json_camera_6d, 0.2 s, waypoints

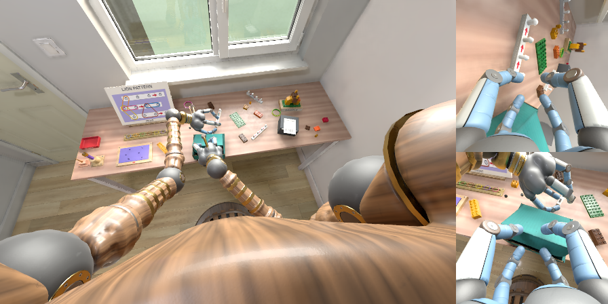R -121 -21 903, -27 -31 91, 84 38 38, 61, tips 0 -39 179, 39 0 179, -3 42 180, -36 -1 178. L -83 -190 1066, 80 4 60, 19 -96 -20, 56, tips 0 38 179, 38 0 179, 0 -38 179, -38 0 179. Base. Camera 1710, 0 -43 -90
{"right": {"position": [-0.121, -0.021, 0.903], "rotation": [0.466, -0.870, -0.163, 0.843, 0.380, 0.381], "gripper": 0.061, "thumb": [0.000, -0.039, 0.179], "index": [0.039, 0.000, 0.179], "middle": [-0.003, 0.042, 0.180], "ring": [-0.036, -0.001, 0.178]}, "left": {"position": [-0.083, -0.190, 1.066], "rotation": [-0.573, -0.271, 0.773, 0.191, -0.962, -0.196], "gripper": 0.056, "thumb": [0.000, 0.038, 0.179], "index": [0.038, 0.000, 0.179], "middle": [0.000, -0.038, 0.179], "ring": [-0.038, 0.000, 0.179]}, "base": [0.000, 0.000, 0.000]}

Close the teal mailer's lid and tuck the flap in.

{"right": {"position": [-0.117, -0.015, 0.911], "rotation": [0.476, -0.862, -0.176, 0.788, 0.329, 0.520], "gripper": 0.060, "thumb": [0.000, -0.039, 0.179], "index": [0.039, 0.000, 0.179], "middle": [0.000, 0.041, 0.180], "ring": [-0.038, -0.001, 0.179]}, "left": {"position": [-0.082, -0.189, 1.067], "rotation": [-0.579, -0.262, 0.772, 0.184, -0.964, -0.190], "gripper": 0.058, "thumb": [0.000, 0.038, 0.179], "index": [0.038, 0.000, 0.179], "middle": [-0.002, -0.040, 0.179], "ring": [-0.038, 0.000, 0.179]}, "base": [0.000, 0.000, 0.000]}
